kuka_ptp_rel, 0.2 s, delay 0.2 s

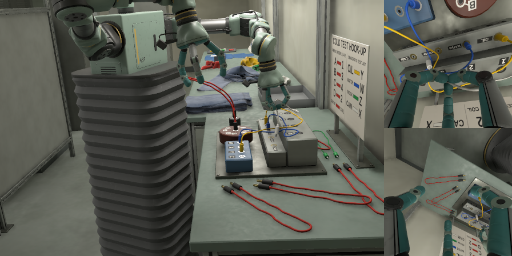R joints 127 55 -113 116 128 -99 -21, 476 -292 365, 26 -4 -97, -32 94 -13, 100, tips 0 -58 147, 50 29 147, -50 29 146. L joints 91 27 -103 95 107 -90 46, 552 123 166, 15 3 -99, -63 77 -8, 1, tips 0 8 130, 8 -4 131, -8 -3 130. Torso joints 458. Base. Camera 971 -1270 561, -46 84 -29, 88 46 -8

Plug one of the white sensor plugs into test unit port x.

R: GRIP(100.3)
L: PTP_REL {A1 3.74, A2 4.32, A3 0.25, A4 2.78, A5 7.85, A6 -4.00, A7 -3.20}
L: GRIP(0.0)
L: SET_thumb({thumb_x 0.0, thumb_y -1.2, thumb_z 0.1})
